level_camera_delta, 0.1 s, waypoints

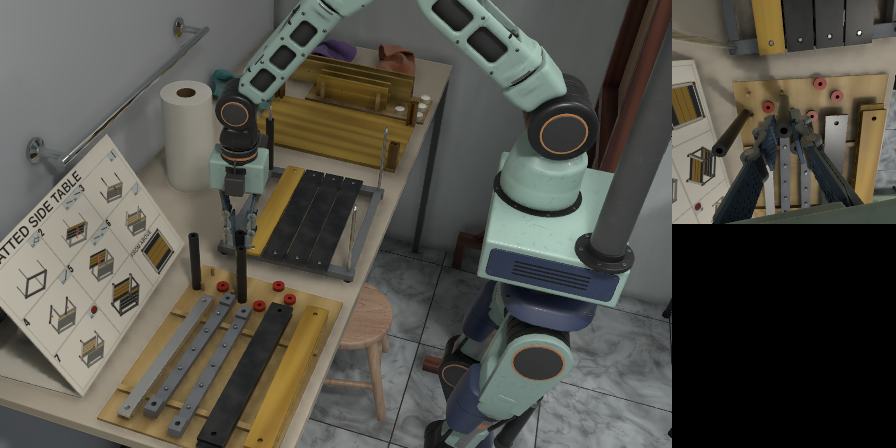R -120 905 1068, 0 100 -1, 100 0 -10, 18. Camera 1049, 4 63 78, 100 -7 0

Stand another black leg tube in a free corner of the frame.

R503458502500500500493
